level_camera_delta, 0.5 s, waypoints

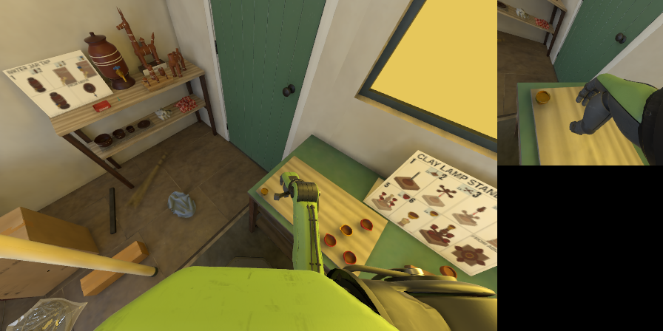R 159 666 329, 1 100 2, -1 -2 100, 44, tips 15 18 125, 24 76 126, 6 77 125, -10 40 66. Base. Camera 1584, 0 83 56, 100 0 0

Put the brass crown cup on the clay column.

R501500500500500500501t500499500i500500500m500501501r500500500 B500500569
